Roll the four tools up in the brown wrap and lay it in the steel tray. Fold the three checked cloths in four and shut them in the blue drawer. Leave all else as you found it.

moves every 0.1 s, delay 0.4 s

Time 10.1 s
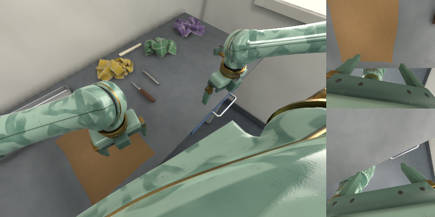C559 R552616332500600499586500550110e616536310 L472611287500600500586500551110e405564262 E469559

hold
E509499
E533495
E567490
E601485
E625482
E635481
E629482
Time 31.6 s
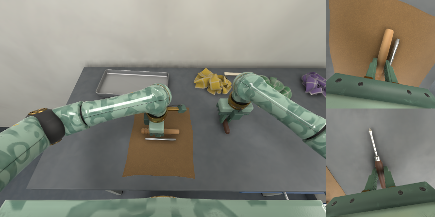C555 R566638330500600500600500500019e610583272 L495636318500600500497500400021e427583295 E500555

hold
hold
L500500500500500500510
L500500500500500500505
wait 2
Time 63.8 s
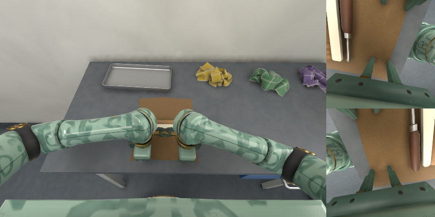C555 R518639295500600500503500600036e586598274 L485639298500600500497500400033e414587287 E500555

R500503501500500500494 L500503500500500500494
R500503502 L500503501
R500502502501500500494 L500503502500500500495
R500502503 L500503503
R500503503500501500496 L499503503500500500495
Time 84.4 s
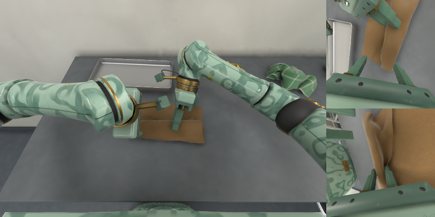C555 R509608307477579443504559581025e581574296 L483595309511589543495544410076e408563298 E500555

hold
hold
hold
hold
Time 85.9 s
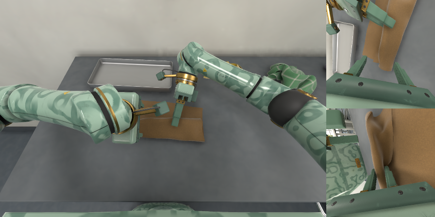C555 R509606308475563426503577564023e576571299 L483595308511588546496547412076e409564298 E500555

L485501501491503486503
L485502500491503486500
L485503500490503487503e477503468
L487506501490504487500e481503471
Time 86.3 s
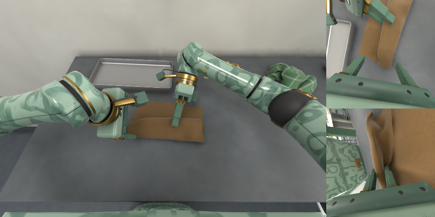C555 R509606308475563426503577564023e577571299 L478596309527590534498535406087e395570286 E500555

L488508502491504487504
L490511501491503487500
L493513500490503487503
L496515500490503487500
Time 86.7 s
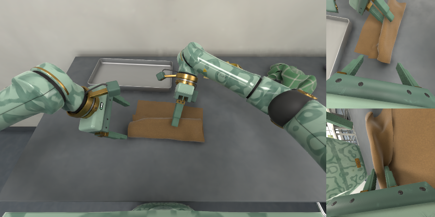C555 R509606308475563426503577564023e576571299 L471597309545587519500522402093e383571272 E500555

L497514501491503488500
L498509500495502492500
hold
hold
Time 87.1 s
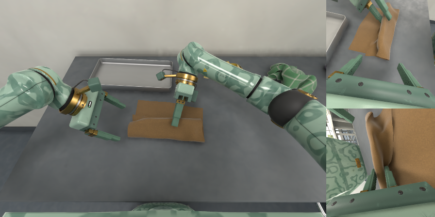C555 R509606308475563426503577564023e577571299 L467601310562579505497508400100e378572263 E500555

hold
hold
R500496498
R500493496
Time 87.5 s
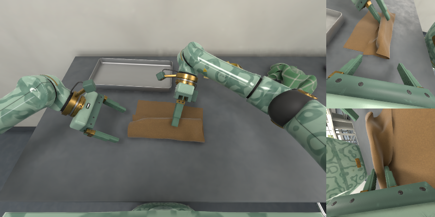C555 R509606308475563426503577564023e577571299 L466605310571571496495500400100e378574260 E500555

R500491496
R501491496
R501491496 L500500500
R500491495
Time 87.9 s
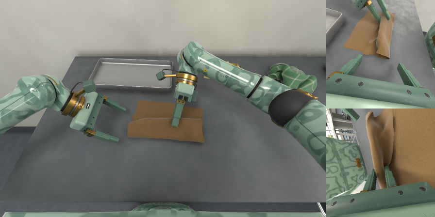C555 R509605308475563426503577564023e577571299 L466605310571571497495500400100e378574260 E500555

R500491495
R500491495
hold
hold
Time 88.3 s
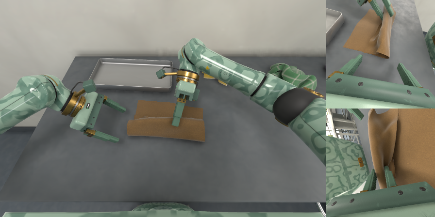C555 R509602306475563426504577564023e578569300 L466605310571571497495500400100e378574260 E500555

hold
R500499499
hold
hold
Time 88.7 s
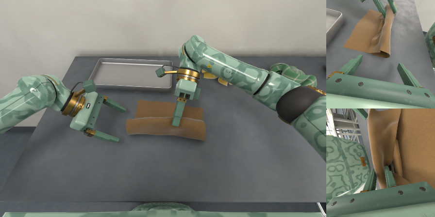C555 R509599305475563426504577564023e580568300 L466605310570571497495500400100e378574260 E500555

R500500501507500500500e502504497
R500501503514500499500
R501500503518500499500
R501500503518500499500
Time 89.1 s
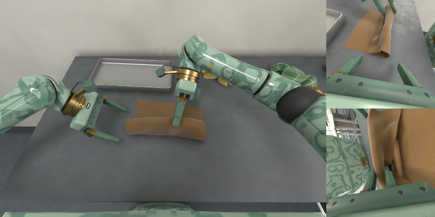C555 R509599305475563426503577564023e580568300 L466605310570571497495500400100e378574260 E500555

R500501503517500499500
R500502504517500499506
R500501504517500499500
R500501504518500500500e503507495
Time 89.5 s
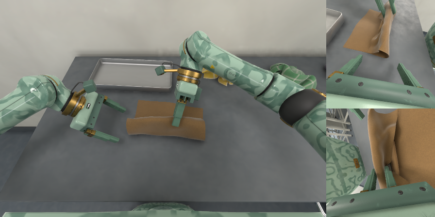C555 R509600306476576440504563578023e582569299 L466606310571571497495500400100e378574260 E500555

R500502503518500499500e503509495
R500502503517500499500
R500502504517499499506
R501503504517499499500
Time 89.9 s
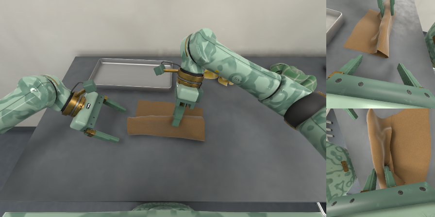C555 R509600308477589460505542591023e584570297 L466606310571571497495500400100e378574260 E500555

R501504502517500499500
R500504501517500499500
R500504501518500499500e500512492
R500503502517500499500e499513491
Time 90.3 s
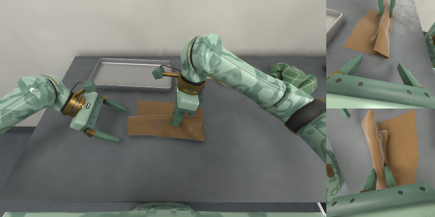C555 R509601309478596484505517598023e586573295 L466605310571571497495500400100e378574260 E500555

R500501501510500499500
hold
R500500500501500500500
hold
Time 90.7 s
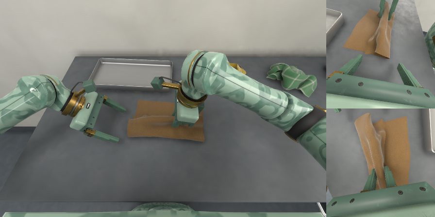C555 R509603310480598509505492600022e587577293 L466605310571571497495500400100e378574260 E500555

hold
hold
hold
R500503498
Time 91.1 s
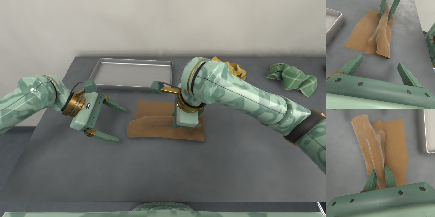C555 R509604310480597515505486599022e586579291 L466606310570571497495500400100e378574260 E500555

R500506495
R500507492499500500500
R500506490498500500500
R500504488496500500500
R501503487495500500500
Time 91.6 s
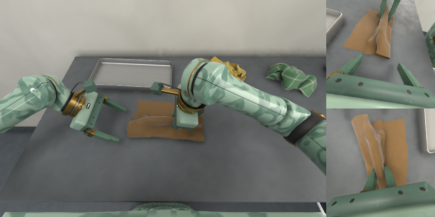C555 R509605310480597515505486599022e586579291 L466606310570571497495500400100e378574260 E500555

R501502487495500500500
R500501487495500501506
R500501487494500501500
R500502488494500500500
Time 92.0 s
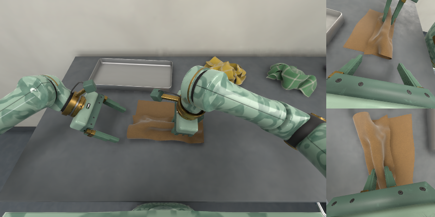C555 R509607306480597511505490599022e587581290 L466606310570571497495500400100e378574260 E500555

R500502490495500500500
R500501491e499504497
R500501494e499504497
hold
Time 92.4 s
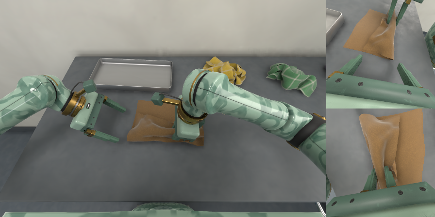C555 R510608301479598504505497600022e588580290 L466606310570571497495500400100e378574260 E500555

hold
hold
hold
hold
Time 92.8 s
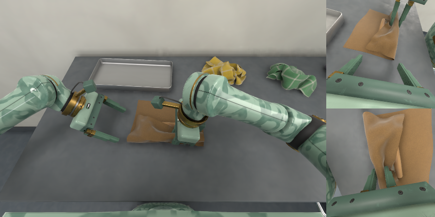C555 R509608298479598501505501600022e588581289 L466606310570571497495500400100e378574260 E500555

R500501501498500500500
R500503502495500500500
hold
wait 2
R500500500500500500510
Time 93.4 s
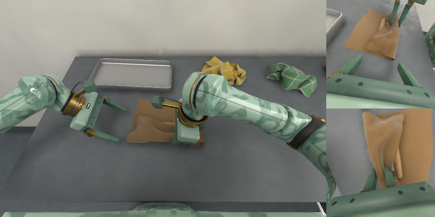C555 R509609298479598500505501600022e588581289 L466606310570571497495500400100e378574260 E500555

hold
R500500501
R500499501500500500505
R500495501
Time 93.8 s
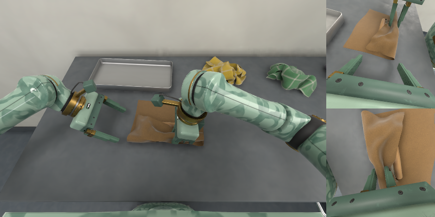C555 R509609298479598496505505600022e588581289 L466606310570571497495500400100e378574260 E500555

R501490503
R505480508501501497500
R510472515501502494500
R515476527501502492497e502468518
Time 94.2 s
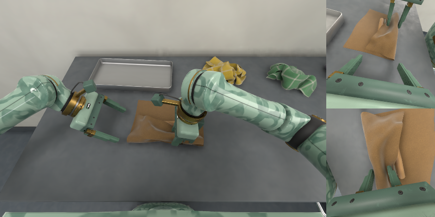C555 R509609299479598496505505600037e588581289 L466606310570571497495500400100e378574260 E500555

R519488537501502492500e501478511
R520497541501503492500e500486507
R518502540501503492500e498491505
R514510531501502493500
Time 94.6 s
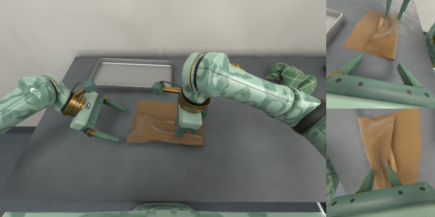C555 R512601304485599498507503600037e588573295 L466606310571571497495500400100e378574260 E500555

R509515521502501494500
R505512511502501496503
hold
hold
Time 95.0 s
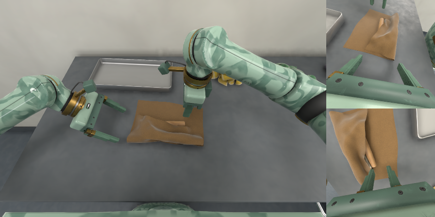C555 R520600320496600498511502599034e588566298 L466606310570571497495500400100e378574260 E500555

R500500499
hold
hold
hold
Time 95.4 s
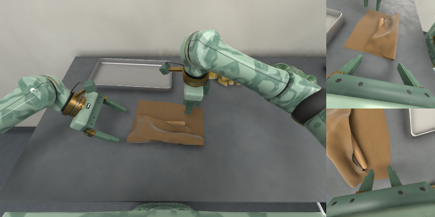C555 R522604324500600500512500599037e587567298 L466606310570571497495500400100e378574260 E500555

hold
hold
R500499500
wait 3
L502494507500501507494
L505489515501501514500
L507486520502502517494
L507487520502502517500
L509489520502502517494
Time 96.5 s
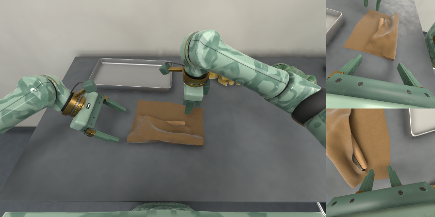C555 R522604324500600500512500599037e587567298 L466606310570571497495500400100e378574260 E500555

L512491519502502518500
L514495518501502518494
R500500500500500501497 L516497517502501518500
R500502501 L517500515502501517494
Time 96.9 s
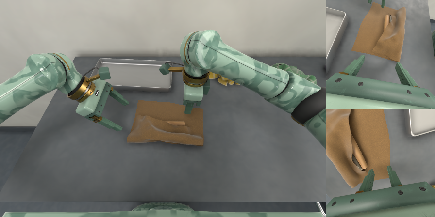C555 R522604324501600500512500599037e587567298 L468601317554584496492501400088e384571275 E500555

R500505502500501500500 L518501514502502517500
R500507503 L518503514502502517494
R500507503500501500500 L519505514502502517500
R500507503500501500500 L520510513502501513494
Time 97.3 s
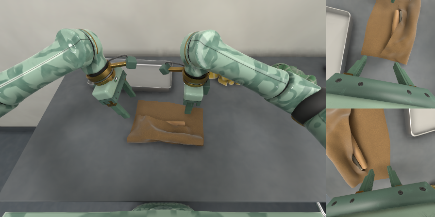C555 R522604324500600500512500599035e587567298 L474599325531595497490500401076e397564291 E500555

R500507502500502500500 L520516512502501507500
R500507502 L513522507501501503494
R500506503 L506524502e509520496
L501517500501500499494
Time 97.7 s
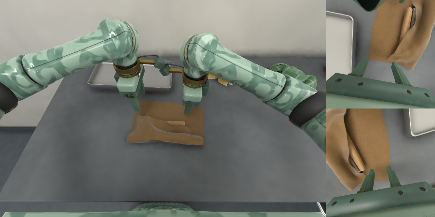C555 R522607326500600500513500599034e586569297 L482600331507600498487499401064e413557302 E500555

R500501500
L500500499501500500494
L500500499500500500500
L500500499500500500493
